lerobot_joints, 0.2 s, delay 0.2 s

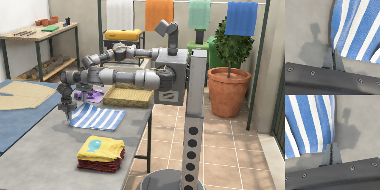R joints 98 -6 -125 45 -59 35 58, 665 -38 77, 0 17 -99, 100 2 0, 3. L joints 94 9 -120 44 -68 29 40, 675 205 46, -2 -9 -100, -100 -1 2, 5. Torso joints 687. Base. Camera -111 1858 923, 17 -91 -37, -98 -19 1
{"right_j1.pos": 97.8, "right_j2.pos": -5.6, "right_j3.pos": -124.5, "right_j4.pos": 45.2, "right_j5.pos": -59.1, "right_j6.pos": 35.3, "right_j7.pos": 58.5, "right_grip.pos": 3, "left_j1.pos": 93.7, "left_j2.pos": 8.7, "left_j3.pos": -120.3, "left_j4.pos": 43.6, "left_j5.pos": -68.5, "left_j6.pos": 28.7, "left_j7.pos": 40.0, "left_grip.pos": 4, "t1.pos": 687.0, "forward.pos": 0.0, "left.pos": 0.0, "turn_left.pos": 0.0}

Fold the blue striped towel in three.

{"right_j1.pos": 101.0, "right_j2.pos": -1.3, "right_j3.pos": -118.9, "right_j4.pos": 55.9, "right_j5.pos": -61.6, "right_j6.pos": 30.1, "right_j7.pos": 62.1, "right_grip.pos": 0, "left_j1.pos": 98.3, "left_j2.pos": 17.6, "left_j3.pos": -112.3, "left_j4.pos": 58.9, "left_j5.pos": -71.7, "left_j6.pos": 24.5, "left_j7.pos": 44.3, "left_grip.pos": 0, "t1.pos": 687.1, "forward.pos": 0.0, "left.pos": 0.0, "turn_left.pos": 0.0}
